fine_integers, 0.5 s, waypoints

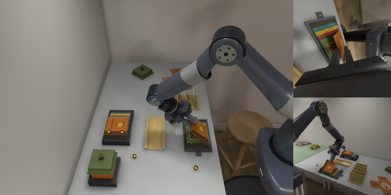R 425 -110 97, -69 -7 -72, -72 -7 69, 18. Base. Camera 475 604 869, 15 -74 -66, -99 -16 -5
42496,-10984,9701,18426,-16811,-6704,1777,0,0,0

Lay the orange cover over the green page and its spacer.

45001,-10722,4711,19032,-17378,-6047,1776,4,-2,1
